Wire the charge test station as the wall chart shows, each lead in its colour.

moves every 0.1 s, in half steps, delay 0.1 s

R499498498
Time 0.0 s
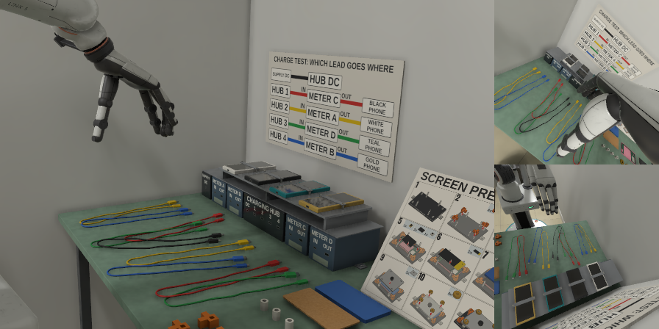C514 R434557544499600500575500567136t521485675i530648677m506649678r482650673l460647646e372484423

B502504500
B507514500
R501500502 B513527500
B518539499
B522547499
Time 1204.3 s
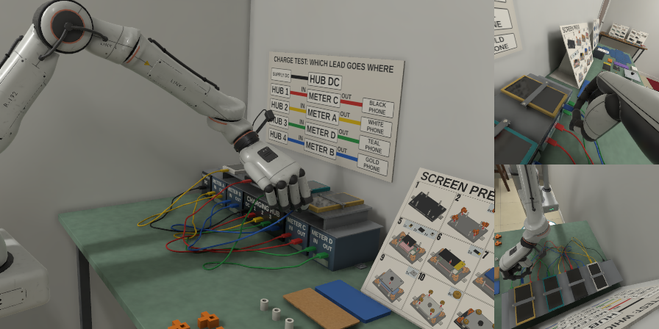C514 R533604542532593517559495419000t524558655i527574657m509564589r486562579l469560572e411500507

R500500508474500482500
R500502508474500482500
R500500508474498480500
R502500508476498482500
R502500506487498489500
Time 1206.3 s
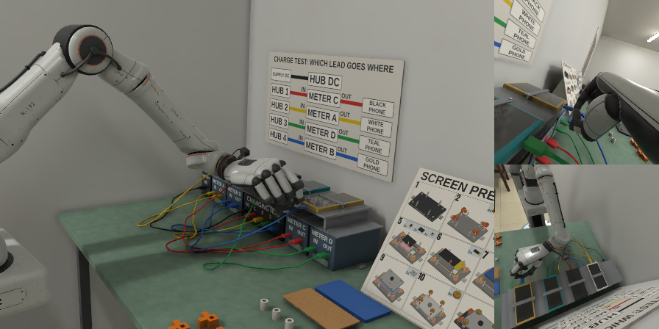C514 R534604541562574474548438438000t524558655i526574657m509564589r486562579l469560572e415511523

hold
hold
hold
R504498501
R506500500
R509500502
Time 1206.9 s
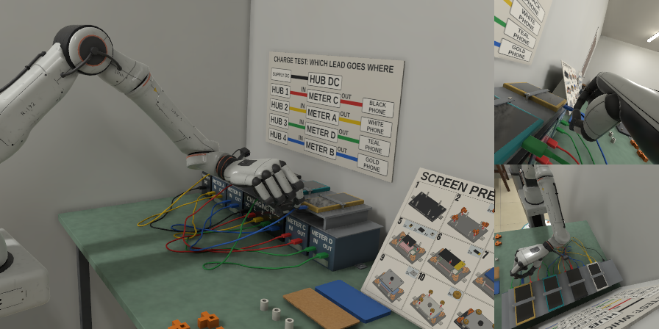C514 R534604541562574474548438438000t524558655i527574657m509564589r486562579l469560572e415511523

hold
hold
R507496504
hold
hold
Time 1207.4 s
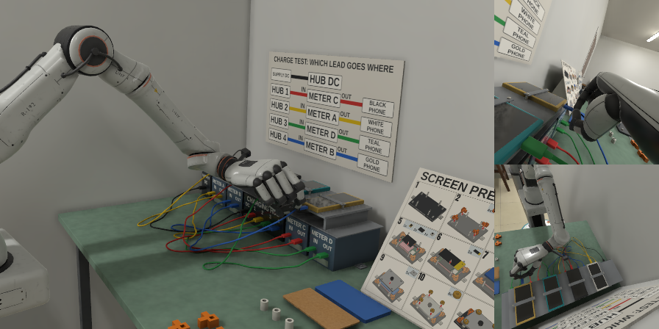C514 R534604541562574474548438438000t524558655i526574657m509564589r486562579l469560572e416511523

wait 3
R506496507
hold
R507498509
R508498508
R508496508
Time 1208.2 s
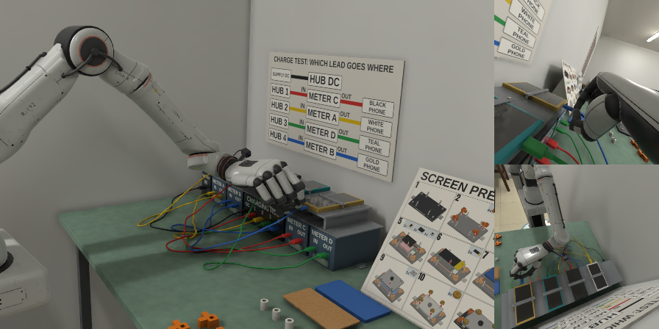C514 R534604541562574474548438438000t524558655i526574657m509564589r486562579l469560572e416511523

hold
hold
hold
R501496502
R496496499t502513492i503489492m500500503r500499502l501499502
Rt500501497i500501497m499498509r500497508l502497507
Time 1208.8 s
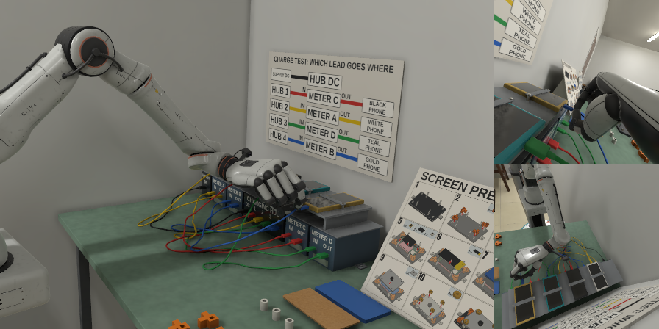C514 R535604541562574474548438438000t524558655i526574657m509564589r486562579l469560572e416511523

R498498499502500501500t500492499i498510499m499499511r500495510l501497511
R496496495512500507500t499490499i497510500m500500509r500497510l501498509
R492494488523502514500t500490501i498509502m500499507r500499507l500499505
R490490488528500519500t500496501i499503501m500499505r500500503l500500502
R493486491531500520500m500500503r500500502l500500501
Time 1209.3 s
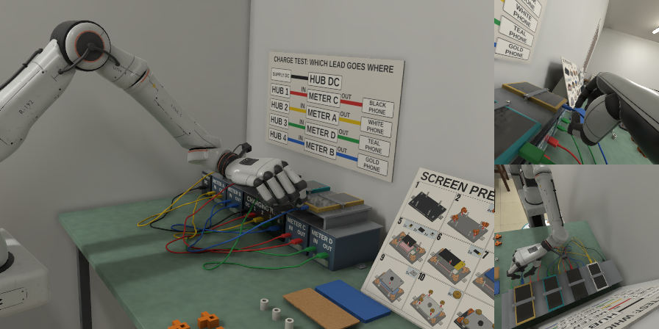C514 R533604541558579481550446432004t525548654i526585656m509563602r486557592l470556583e414508520

R495484491531500520500t500501500m500500502
R495484491530500519500
R493476490528500519500
R491468490528498519500
R492462488531500520500
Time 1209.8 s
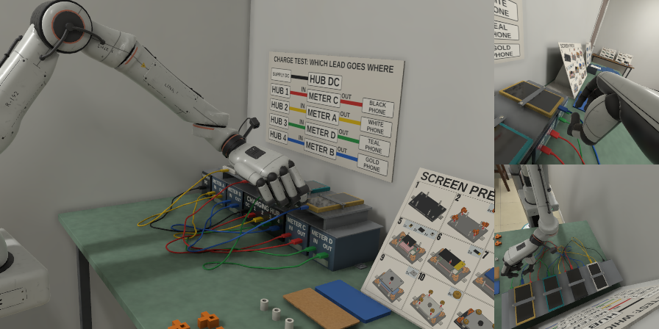C514 R531601540543590505557477421004t525548655i525586657m509562605r486557593l470556584e408499510

R492466488528500519500
R496476493518498512500
hold
hold
hold
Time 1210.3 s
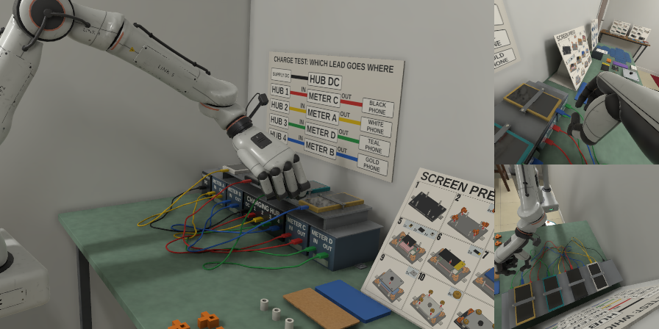C514 R530594540532592523559500419004t525548655i525586657m509562606r486557593l470556584e404494502

hold
R498498499
hold
R497498497
hold
R498498499
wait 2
R477476484
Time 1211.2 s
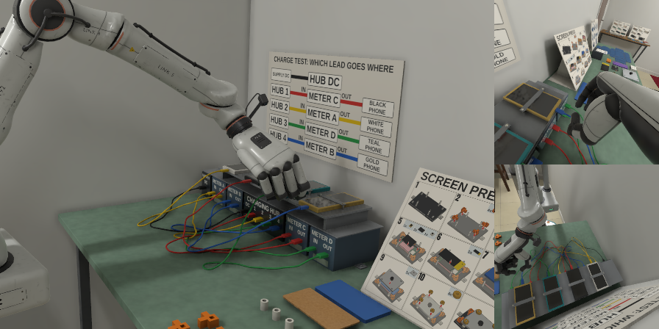C514 R529594539532592523559499419004t525548655i525586657m509562606r486557593l470556584e403494502

R452454470
R434448458500502500500
R425460455497504505500
R418468450498504507500
R417476448498504507500
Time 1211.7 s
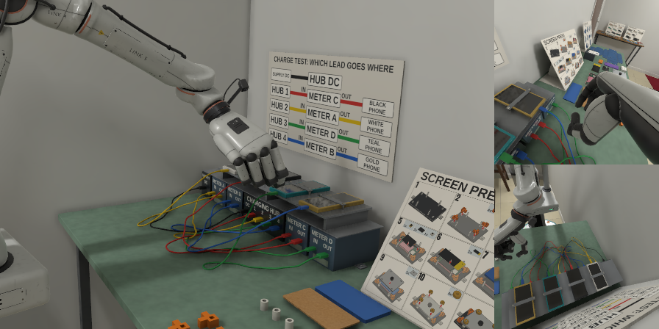C514 R514584530532592522558499418004t525548655i525586657m509562606r486557593l470556584e390487494

R414480445496506507500
R417482448496506507500
R422482453496506507500
R432484457496504507500
R442488462496504507500
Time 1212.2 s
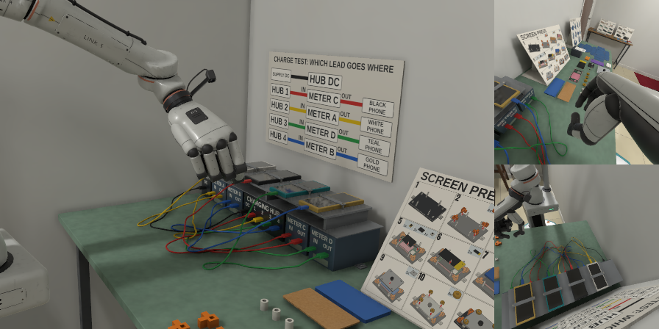C514 R492579516529594518554500416004t525548655i525586657m509562606r486557593l470556584e370483483

R452490470
R472494483
R490498494
hold
hold
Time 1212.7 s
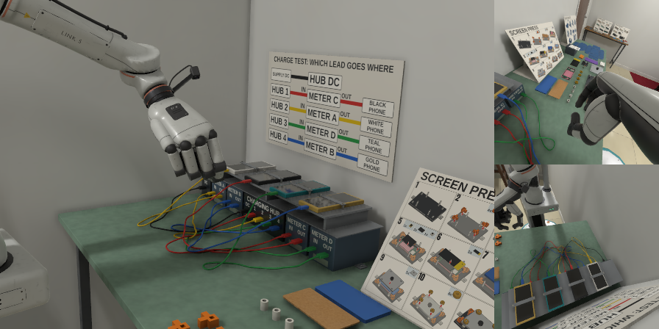C514 R484577511527595517553500415004t525548655i525586657m509562606r486557593l470556584e360483478

hold
hold
R502500499
hold
hold
hold
